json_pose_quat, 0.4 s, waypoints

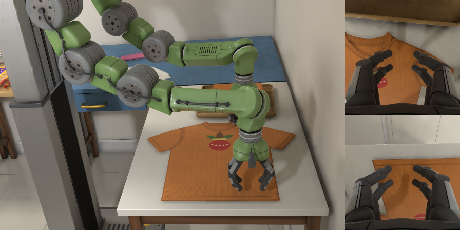R 584 -317 820, 0 0 -100, -100 -1 0, 45, tips 18 -31 146, 18 31 146, -18 31 146, -18 -31 146. L 584 42 821, 0 0 -100, 100 0 0, 45, tips 18 31 147, 18 -30 147, -18 -30 146, -18 30 146. Base. Camera 532 -1261 1562, -14 87 -48, 99 10 -9
{"right": {"position": [0.584, -0.317, 0.820], "rotation": [0.000, 0.710, -0.704, -0.001], "gripper": 0.045, "thumb": [0.018, -0.031, 0.146], "index": [0.018, 0.031, 0.146], "middle": [-0.018, 0.031, 0.146], "ring": [-0.018, -0.031, 0.146]}, "left": {"position": [0.584, 0.042, 0.821], "rotation": [0.001, -0.707, -0.708, -0.001], "gripper": 0.045, "thumb": [0.018, 0.031, 0.147], "index": [0.018, -0.030, 0.147], "middle": [-0.018, -0.030, 0.146], "ring": [-0.018, 0.030, 0.146]}, "base": [0.000, 0.000, 0.000]}

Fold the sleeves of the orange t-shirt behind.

{"right": {"position": [0.586, -0.316, 0.797], "rotation": [-0.001, 0.710, -0.704, -0.001], "gripper": 0.046}, "left": {"position": [0.585, 0.039, 0.797], "rotation": [0.000, -0.705, -0.709, -0.002], "index": [0.018, -0.031, 0.146], "middle": [-0.018, -0.031, 0.146], "ring": [-0.018, 0.031, 0.146]}}
